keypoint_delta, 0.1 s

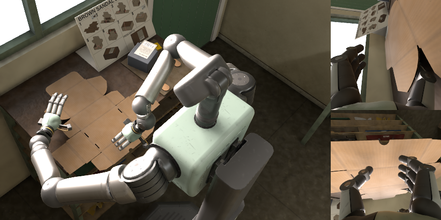R -65 1475 880, -40 90 16, -60 -13 -79, 60, tips 0 -40 145, 23 38 147, 0 38 147, -23 38 147. L -353 1430 1011, 22 16 96, -3 99 -16, 100, tips 0 60 145, 23 -58 147, 0 -58 147, -23 -58 147. Base. Camera 2348, 7 81 58, 100 -8 0

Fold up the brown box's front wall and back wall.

R493505524455484498476478496t500500500i500500500m500500500r500500500 L500500501500505499501496501t500500500i500500500m500500500r500500500 B500500500
